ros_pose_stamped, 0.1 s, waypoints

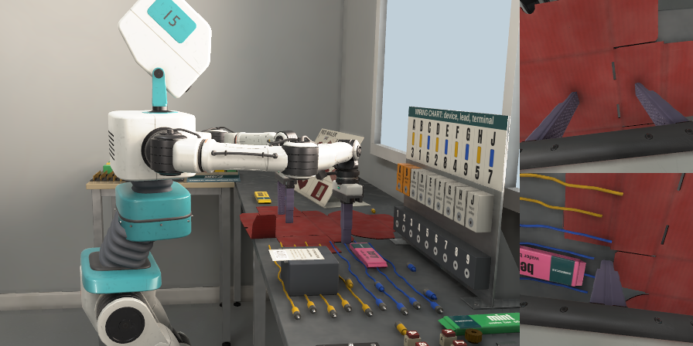R 558 -212 13, -1 -5 -100, 19 98 -5, 0. L 502 101 15, 1 0 -100, 18 98 0, 106. Base. Camera -186 -1462 444, 35 92 -16, 94 -35 1
right_pose: {position: {x: 0.5576, y: -0.2117, z: 0.0125}, orientation: {x: -0.095, y: -0.995, z: 0.025, w: 0.000}}
right_gripper: {position: 0.0000}
left_pose: {position: {x: 0.5018, y: 0.1008, z: 0.0148}, orientation: {x: 0.089, y: 0.996, z: -0.001, w: 0.005}}
left_gripper: {position: 0.1063}
base: {forward: 0.0000, left: 0.0000, turn_left: 0.000}

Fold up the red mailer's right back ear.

right_pose: {position: {x: 0.5605, y: -0.2022, z: 0.0095}, orientation: {x: -0.087, y: -0.996, z: 0.020, w: 0.001}}
right_gripper: {position: 0.0001}
left_pose: {position: {x: 0.5005, y: 0.1001, z: -0.0022}, orientation: {x: 0.085, y: 0.996, z: 0.000, w: 0.000}}
left_gripper: {position: 0.1070}
base: {forward: 0.0000, left: 0.0002, turn_left: 0.000}
